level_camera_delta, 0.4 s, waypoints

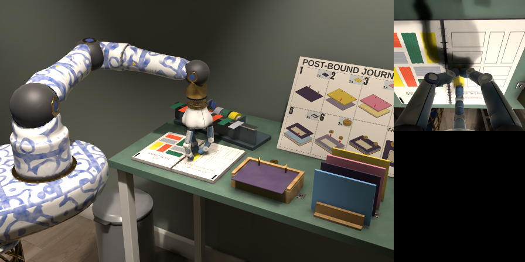R -8 736 1399, 0 100 2, 48 1 -88, 20, tips 0 -8 146, 7 5 147, -33 19 146. Base. Camera 762, -1 43 90, 100 1 0

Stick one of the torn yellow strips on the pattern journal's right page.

R504476502507501496501t500499500i500501500m499500500 B500500500
